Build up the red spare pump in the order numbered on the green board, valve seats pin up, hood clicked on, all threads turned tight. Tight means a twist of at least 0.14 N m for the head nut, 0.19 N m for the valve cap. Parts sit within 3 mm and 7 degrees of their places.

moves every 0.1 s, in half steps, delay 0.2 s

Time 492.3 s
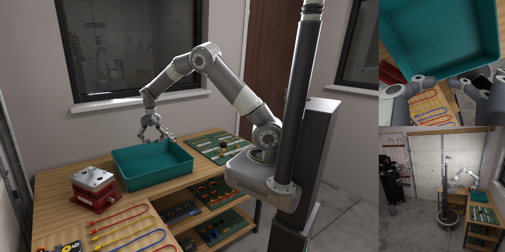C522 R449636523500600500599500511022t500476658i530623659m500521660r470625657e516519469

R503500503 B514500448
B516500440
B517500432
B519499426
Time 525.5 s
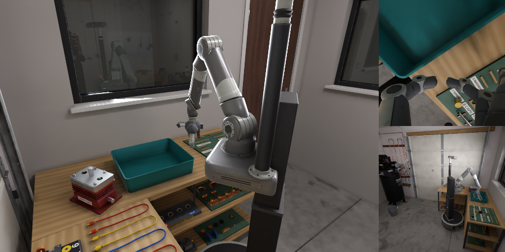C522 R510662569500600500508500600018t500478658i530624657m500520660r470625657e526512515

R584528559501488499500
R584528559501488499500
R583528557501488499500
R578526554501488501500
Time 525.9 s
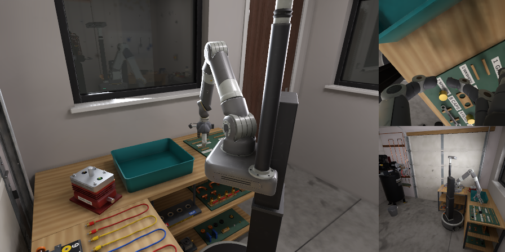C522 R527668581500600499500501600018t500478658i530624657m500520660r470625657e533516524

R569524548501490501500
R554518537501494499500
R537512526501494499500
R519506512
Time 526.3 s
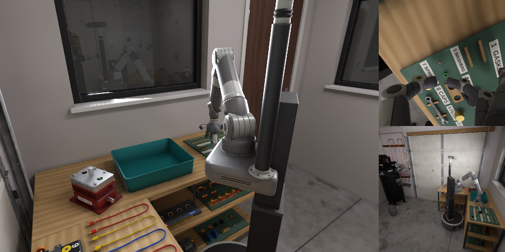C522 R544673592500600499491501600018t500478658i530624657m500520660r470625657e543523534

hold
hold
hold
hold
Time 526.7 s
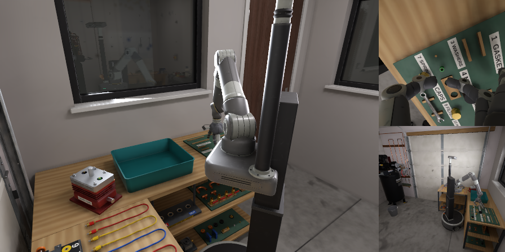C522 R547675595500600500489500599018t500478658i530624657m500520660r470625657e546526537

hold
R499500501
hold
hold
hold
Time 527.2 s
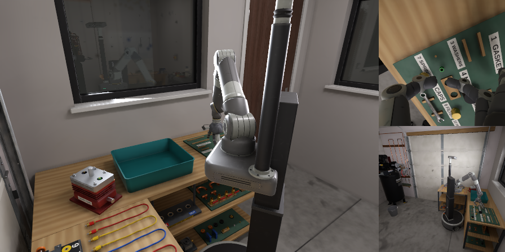C522 R547675595500600500489500599018t500478658i530624657m500520660r470625657e546526537

R499526499
R499550499
R499554501
R500544503
R500532500
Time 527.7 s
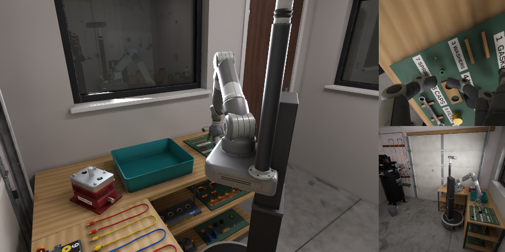C522 R547680595500600500489500599018t500478658i530624657m500520660r470625657e546529540

R500520497
R501508499
R501502499
hold
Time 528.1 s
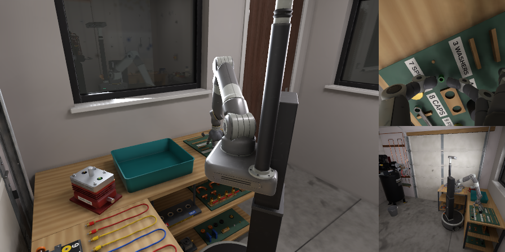C522 R547688595500600500489500599018t500478658i530624657m500520660r470625657e546535543

Rt500506500m500495500
hold
hold
Rt500504500m500495500
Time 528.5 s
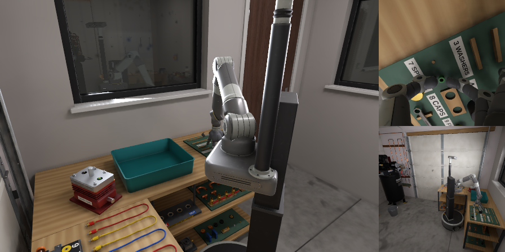C522 R547688595500600500489500599014t500480658i530624657m500518660r470625657e546535544

Rt500503500m500495500
Rt500499500m500499500
Rt500500499i500497503m500497498r500497503
Rt500502498i500494505m500496497r500493506
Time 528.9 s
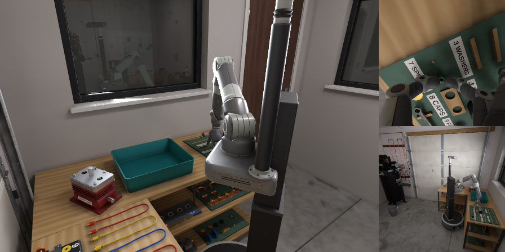C522 R547688595500600500489500599007t500484659i530624657m500514661r470625657e546535544

Rt500503498i500493506m500495498r500493506
Ri500492506r500492506
Ri500492506r500492506
Ri500492506r500492506
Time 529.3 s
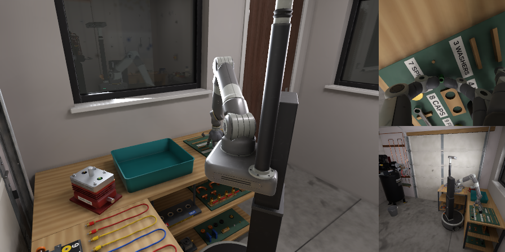C522 R547688595500600500489500599007t500483658i530619662m500513660r470618662e546535544

Ri500492505r500492505
R500496500i500492505r500494504
R500490500i500492505r500495503
R500482500i500493504m500496498r500495503
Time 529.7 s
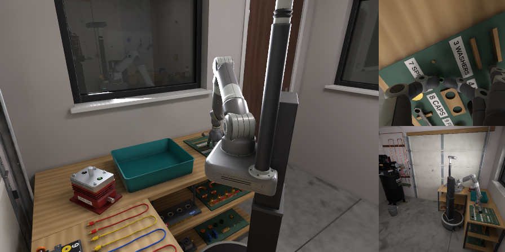C522 R547688595500600500489500599007t500483658i530609669m500513660r470608669e546535544

R500472500
R486464494
R463460479
R440456462
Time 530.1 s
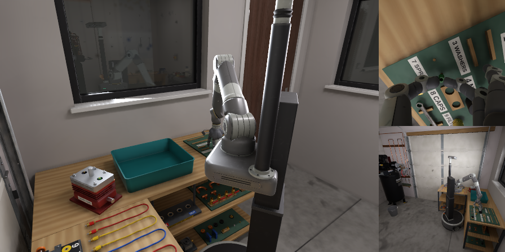C522 R547683595500600500489500599007t500483658i530601673m500513660r470604672e546532542

R423456453
R417456448
R417456448
R417456448
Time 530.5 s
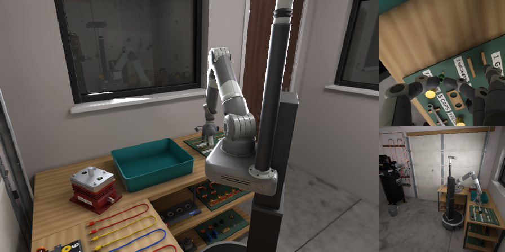C522 R530672585500600500489500599007t500483658i530601673m500513660r470603673e536521530

R417456448
R414456448
R414458448e475472447
R414462448e477476450
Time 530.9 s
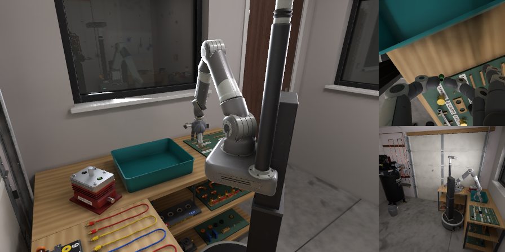C522 R514663574500600501489499599007t500483658i530601673m500513660r470603673e529514520

R413468447e473482454
R410476444
R407484443
R408490445
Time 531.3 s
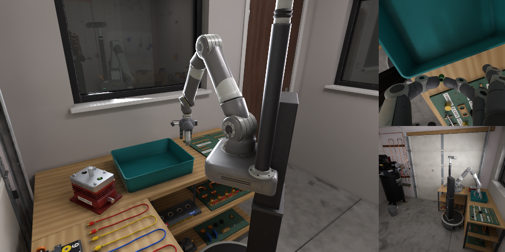C522 R494655562500600500489500599007t500483658i530601673m500513660r470603673e523509509

R408492445
R410492444500502500500
R410490444
R409492442499500501500
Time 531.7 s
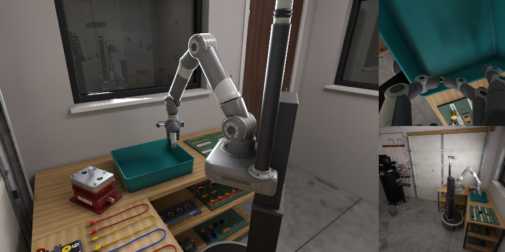C522 R473653549500600500489500599007t500483658i530601673m500513660r470603673e515508501

R407492443
R408492445
R408492445
R410492444
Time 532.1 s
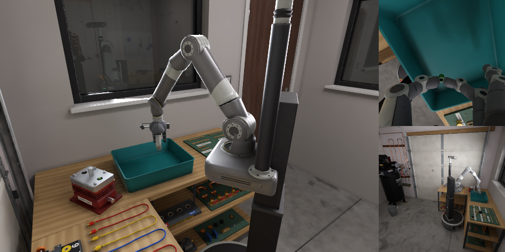C522 R453651536500600500490500600007t500483658i530601673m500513660r470603673e507510494

R407492443
R407492443
R407490443
R408490445
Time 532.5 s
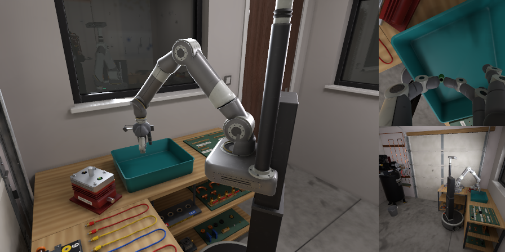C522 R432649524500600500490500600007t500483658i530601673m500513660r470603673e498514488

R410492444
R410494444
R408492445
R408492445
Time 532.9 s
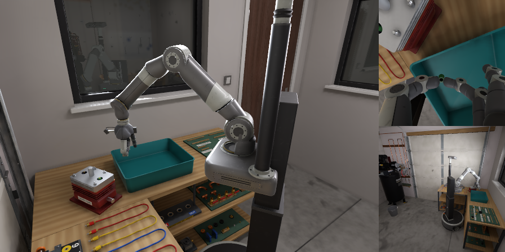C522 R412647511501600500490500600007t500483658i530601673m500513660r470603673e488520482

R407492443
R407492443
R409492442500502503500
R414498448
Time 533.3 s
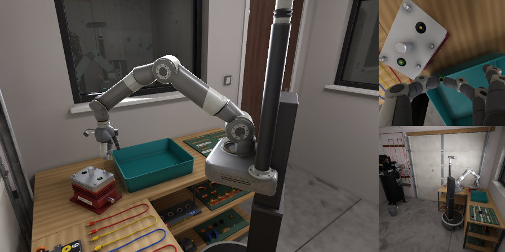C522 R391645498501600500490500600007t500483658i530601673m500513660r470603673e478531477

R419504451
R432506459
R449506470
R468504483
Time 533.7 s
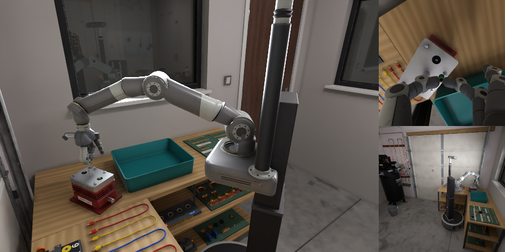C522 R372645486500600500491500600007t500483658i530601673m500513660r470603673e467547471

hold
R497500500
hold
hold
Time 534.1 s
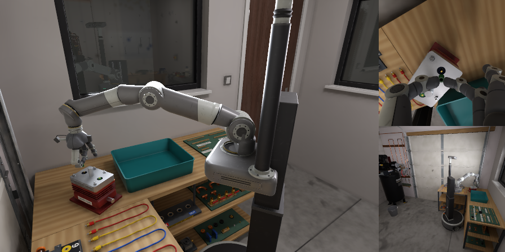C522 R367646483500600500491500600007t500483658i530601673m500513660r470603673e463557470

R501518501
R503536500
R501536499
R500524500
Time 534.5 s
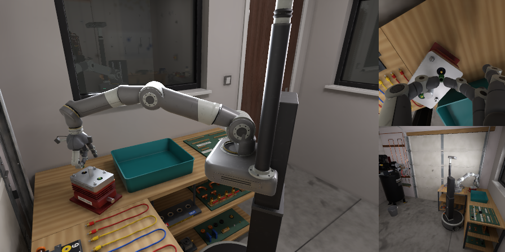C522 R367649483500600500491500600007t500483658i530601673m500513660r470603673e463557470

R500518500
R500514500
R500506500
hold
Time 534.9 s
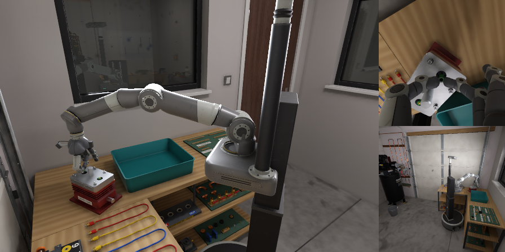C522 R367654483500600500491500600007t500483658i530601673m500513660r470603673e462559470

hold
R500500500
hold
R501502499
hold
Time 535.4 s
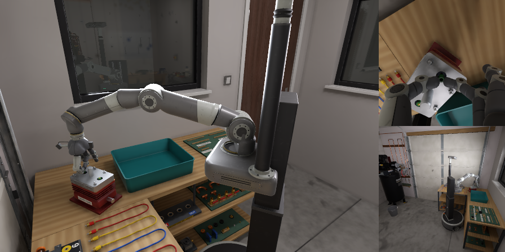C522 R367655483499600500491500600007t500483658i530601673m500513660r470603673e462560470

hold
hold
R500506500
R500512500
R500514500
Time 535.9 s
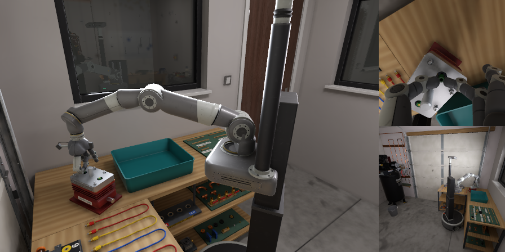C522 R367655482499600500491500600007t500483658i530601673m500513660r470603673e462559470

R500510500m500497498r500499500
R501506501t500501500m500499500
Rt500499500m500501500r500501500
Rt500497500m500502500r500501500
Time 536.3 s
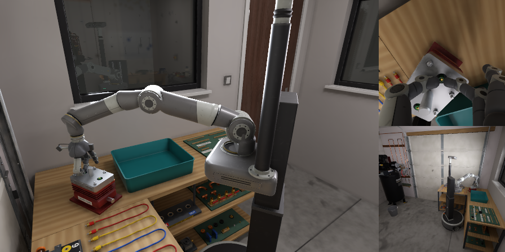C522 R367658482499600500491500600007t500483658i530601673m500513660r470603673e461561470

Rt500496500m500504500
Rt500497500i500511494m500504500r500509494
Ri500515490r500513491
Ri500516489r500514490
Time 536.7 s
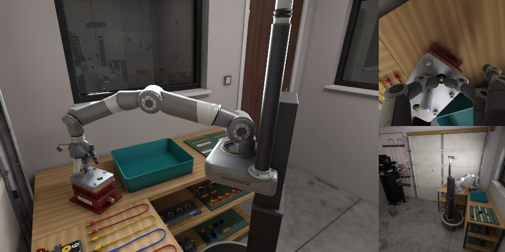C522 R367658482499600500491500600010t500481658i530601673m500515660r470603673e461561470

R501494501i500513490r500513490
R509468508i500509493r500509492
R523440517501498499500t500497500i500506495m500503500r500506495
R545434532i500504497
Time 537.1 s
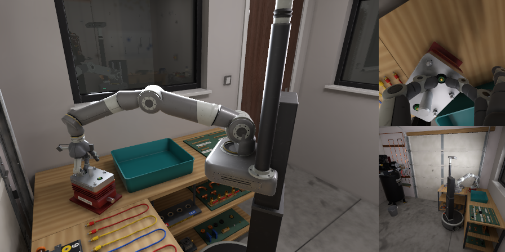C522 R367658483499600500491500600014t500480658i530618662m500518660r470618663e462560470

R565448546499496499500t500497500m500504500r500502499e545410527
R577472557499494499500t500496500m500504500
R584492562
R586504558499496499500t500495500m500505500
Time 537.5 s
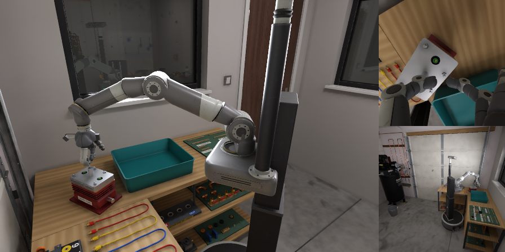C522 R376645489499600500489500599020t500477658i530625657m500520660r470624657e469544473

R587506556500494500500t500497500m500503500
R587508559501494499500t500494500m500506500
R587508559500496497500m500504500
R590508559500496497500
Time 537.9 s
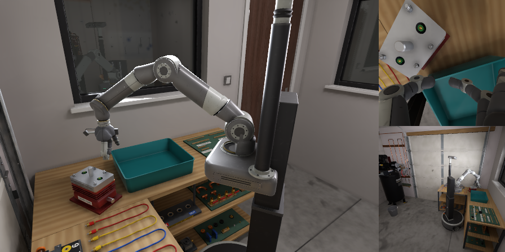C522 R395645503499600500485500599029t500473658i530625657m500525660r470625657e480529479

R591508558500496500500
R592506555500496500500
R590508554500494497500
R589508552500494497500
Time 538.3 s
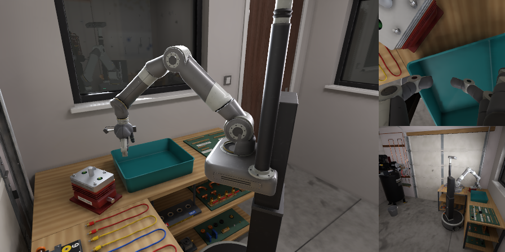C522 R415647516499600500481500598037t500469657i530625657m500529660r470624657e490520485

R590508554500496500500
R592508552500496500500
R593508551500496497500
R592508549500496497500
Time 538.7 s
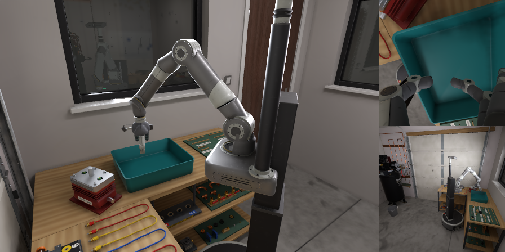C522 R436649528499600500477500597037t500469658i530625657m500529660r470624657e499514491

R592508547500496500500
R595508547500494500500
R595508547
R592508547501496499500
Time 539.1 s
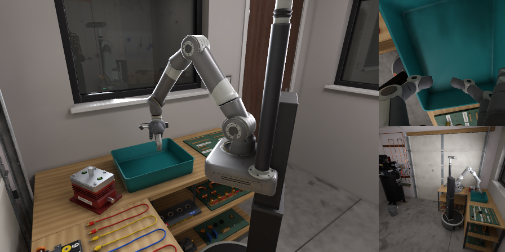C522 R456651539499600500474500596037t500469658i530625657m500529660r470624657e509510496

R594508545501494499500
R595508544500494500500
R597508543499496499500
R597510543499496499500
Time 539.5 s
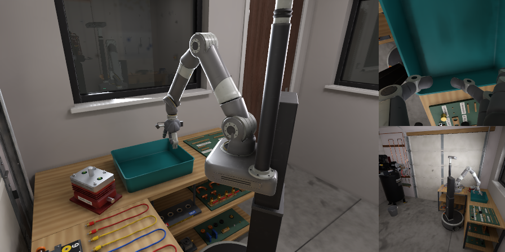C522 R478653550500600500470499595037t500469658i530625657m500529660r470624657e517507501

R595510541500496500500
R597514540501494499500
R597518540501494499500
R594524537500496500500
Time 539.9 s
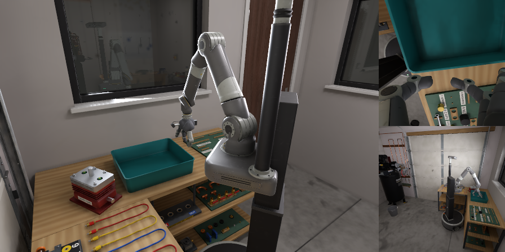C522 R499655560499600500466500594037t500469658i530625657m500529660r470624657e527507507

R594526537500496500500
R594526537501496499500
R596526535501496499500e549518540
R596528535500494500500
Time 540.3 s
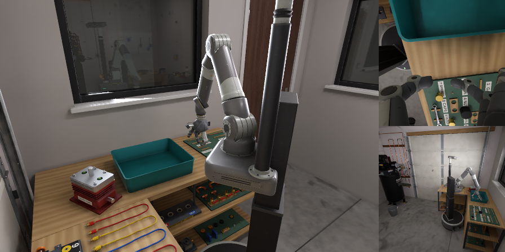C522 R521660568499600500462500593037t500469658i530625657m500529660r470624657e535509515

R594528534500494500500
R587524532501496499500
R576520526501496499500
R560516519
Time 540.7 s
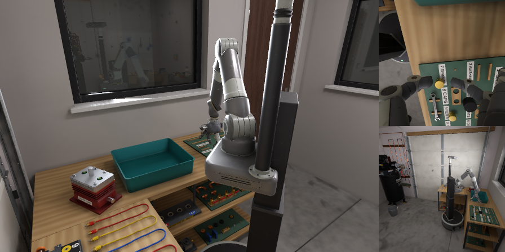C522 R542666576499600499458500591037t500469658i530625657m500529660r470624657e547513524

R542512514
R521506508
hold
hold
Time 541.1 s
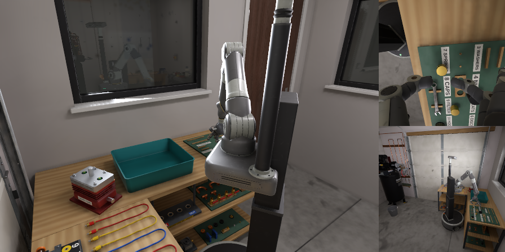C522 R556670581499600500456500590037t500469658i530625657m500529660r470624657e554517529

R499500499500498500500
R500500500
R500514500
R500542500500502500500
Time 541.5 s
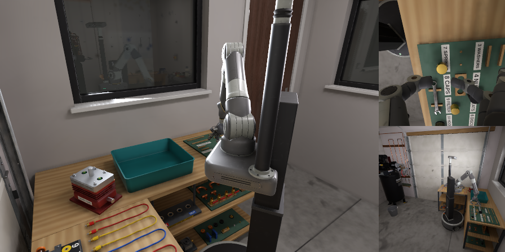C522 R557670582500600500456500590037t500469658i530625657m500529660r470624657e555517529

R499558501500504500500
R499554501
R500542500
R500528500501500499500
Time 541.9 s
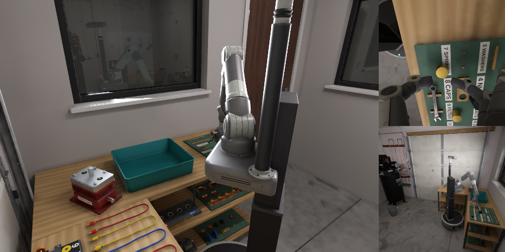C522 R556678582500600500457500590037t500469658i530625657m500529660r470624657e555522534

R499516499
hold
R500500500
hold
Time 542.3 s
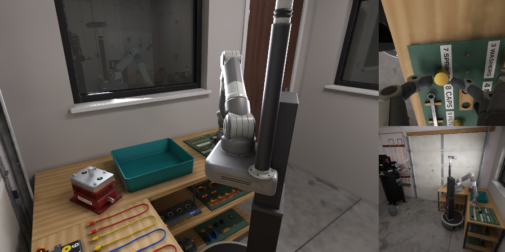C522 R556685582500600500457500590037t500469658i530625657m500529660r470624657e554527538

Rt500507500m500495500
hold
Rm500495500
Rt500499500m500495500
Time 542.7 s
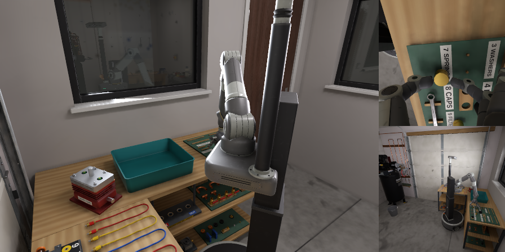C522 R556685582500600500457500590032t500471658i530625657m500527660r470624657e554527538

Rt500499499i500499501m500496498
Rt500503498i500496504m500492496r500497503
Ri500493506m500492496r500494505
Rt500507497i500492507m500491496r500492507
Ri500493505m500490496r500492506
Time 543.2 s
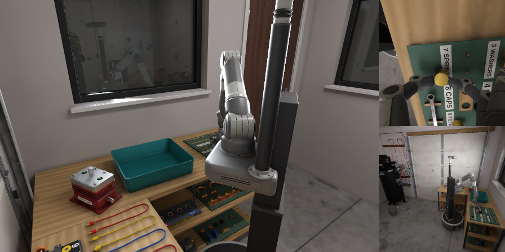C522 R556685582500600500457500590028t500472658i530623659m500523660r470623659e554527538

Rt500508497i500496503m500489496r500492506
Ri500496503m500488495
Rt500509496i500493505m500487494r500492505
Ri500494504m500486494r500493505
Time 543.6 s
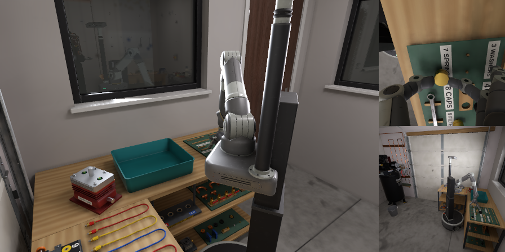C522 R556685582500600500457500590028t500473658i530614666m500524660r470613666e554527538

R500496500t500509496i500497502r500493505
R500490500i500497502r500494503
R500480500i500497502m500486493r500499501
R500472500
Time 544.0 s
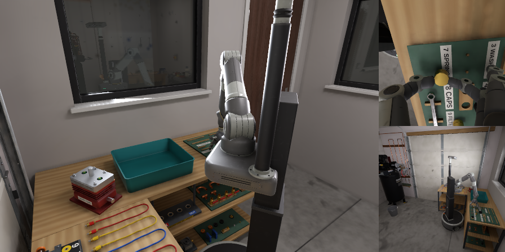C522 R556685582500600500457500590027t500473658i530608670m500524661r470606672e554527538

R485466495500502500500r500499500
R456464486500504500500r500502499
R429460480500504500500
R415458474500506500500
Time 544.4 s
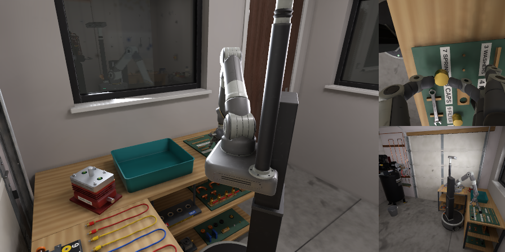C522 R554678581500600500458500591027t500473658i530605672m500524661r470603674e553523535

R412456471500506500500
R411454469497504500500
R411454469497504500500
R413454468500506500500
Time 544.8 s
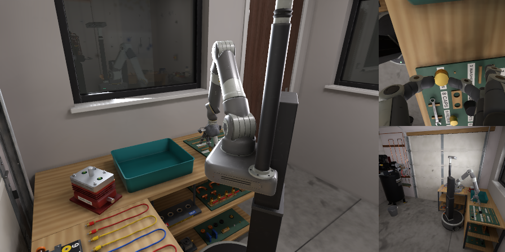C522 R535669575500600501462499592027t500473658i530605672m500524661r470606672e542515526

R414454467500506500500
R414456464499506501500
R413462462499506501500
R410470459500506500500
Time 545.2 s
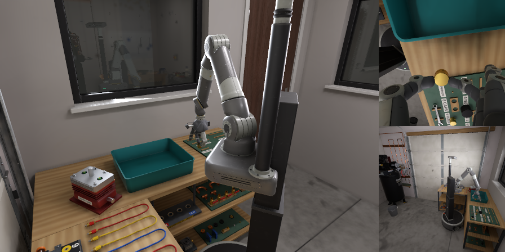C522 R513657566500600500467500594027t500473658i530605672m500524661r470606672e531508512

R408478456500504500500
R408486453500504500500
R409490452499506501500
R409492452499506501500
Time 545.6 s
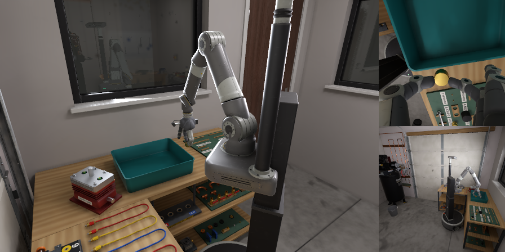C522 R495653558500600500470500595027t500473658i530605672m500524661r470606672e525506505

R411492451500506500500
R411492448500506500500
R411490445500504503500
R416490444500504503500
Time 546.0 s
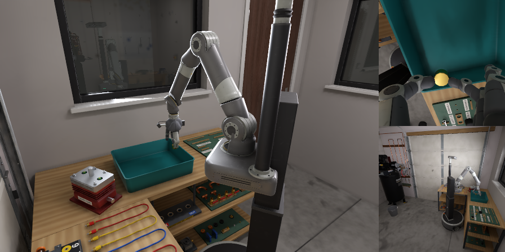C522 R475651546501600500475500597027t500473658i530605672m500524661r470606672e517506498

R416492441499506501500
R416492441500506500500
R417492440500504500500
R419492438500504500500
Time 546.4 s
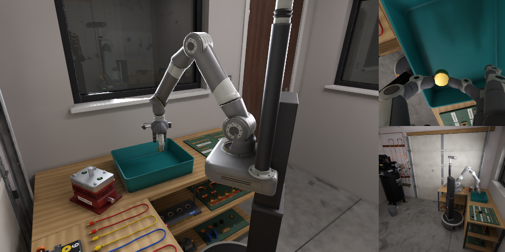C522 R456649533500600500479500598027t500473658i530605672m500524661r470606672e510508492

R419490436499506501500
R420490434499506501500e472514477
R423492432500506500500e470516476
R425492433501506501500
